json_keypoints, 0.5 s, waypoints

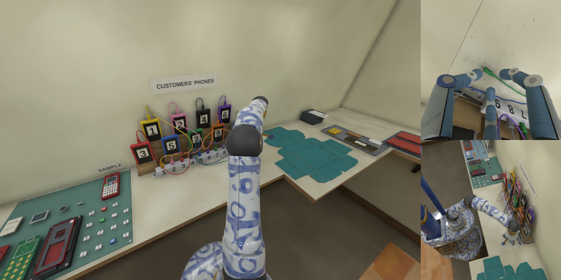R 459 -332 40, -1 5 -100, -8 100 5, 35, tips 0 -25 147, 22 13 146, -22 13 147. Base. Head -26 35. Camera 19 112 515, 74 -36 -57, -44 -90 0
{"arm": {"points": [460.2, -338.3, 159.4, 461.4, -359.1, 38.1, 457.1, -304.6, 41.1], "thumb": [0.0, -25.3, 147.0], "index": [21.8, 13.0, 146.3], "middle": [-22.1, 12.5, 147.0]}, "base": [0.0, 0.0, 0.000], "head": [-0.456, 0.607]}

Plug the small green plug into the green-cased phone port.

{"arm": {"points": [447.7, -324.6, 147.9, 446.2, -341.6, 26.0, 451.6, -287.1, 30.7], "thumb": [0.0, -25.4, 147.0], "index": [22.4, 13.1, 146.8], "middle": [-21.9, 12.7, 146.5]}, "base": [0.0, -0.1, 0.000]}
